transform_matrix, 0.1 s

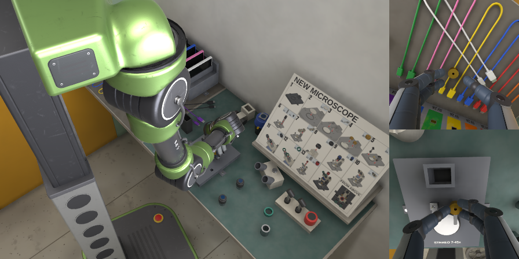R 394 52 768, 0 -1 -100, 31 -95 1, 13, tips 0 -15 144, 12 14 145, -12 16 146. L 255 641 770, 0 0 -100, -60 80 0, 33, tips 0 26 146, 12 -24 146, -12 -25 147. Base. Camera -59 -692 1991, 28 56 -78, 89 -45 0
right matrix: 0.950 0.311 -0.001 0.394 0.311 -0.950 -0.008 0.052 -0.004 0.007 -1.000 0.768; gripper: 0.013; thumb: 0.000 -0.015 0.144; index: 0.012 0.014 0.145; middle: -0.012 0.016 0.146
left matrix: -0.801 -0.599 0.000 0.255 -0.599 0.801 -0.004 0.641 0.002 -0.003 -1.000 0.770; gripper: 0.033; thumb: 0.000 0.026 0.146; index: 0.012 -0.024 0.146; middle: -0.012 -0.025 0.147
base: 0.000 0.000 0.000

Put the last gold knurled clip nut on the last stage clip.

right matrix: 0.999 0.054 0.002 0.393 0.054 -0.999 -0.002 0.052 0.002 0.002 -1.000 0.769; gripper: 0.000; thumb: 0.000 -0.002 0.139; index: 0.012 0.003 0.141; middle: -0.012 0.001 0.141
left matrix: -0.800 -0.599 0.001 0.254 -0.599 0.800 -0.004 0.641 0.002 -0.003 -1.000 0.770
